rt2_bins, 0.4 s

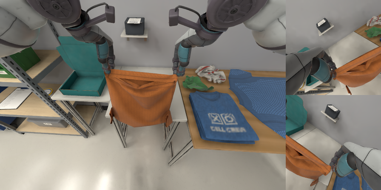R 559 -141 336, -13 0 -99, 99 -4 -13, 0, tips 20 58 149, 31 67 154, 5 64 152. L 578 140 338, -13 0 -99, -99 4 13, 0, tips 22 -53 151, 31 -69 154, 6 -66 153. Base. Head 0 48. Camera 216 0 586, 67 0 -74, 0 -100 0

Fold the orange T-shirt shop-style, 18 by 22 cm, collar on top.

0 176 126 117 127 118 128 255 128 128 128 128 128 128 128 128 128 176 126 116 127 118 128 255 128 128 128 128 128 128 128 128 128 128 128 128 128 128
